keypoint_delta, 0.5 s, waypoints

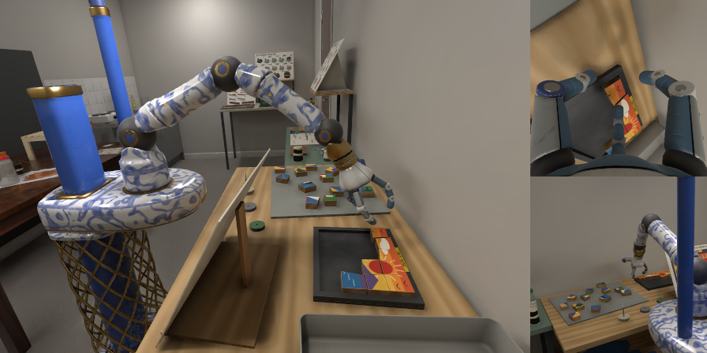R 277 377 681, 48 86 -19, 39 -40 -83, 69, tips 0 -44 147, 36 21 147, -37 21 146. Base. Camera 448, -2 35 94, 100 6 0

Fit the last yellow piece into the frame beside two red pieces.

R440474668450510498476527517t500502500i501500500m500500500 B500500500
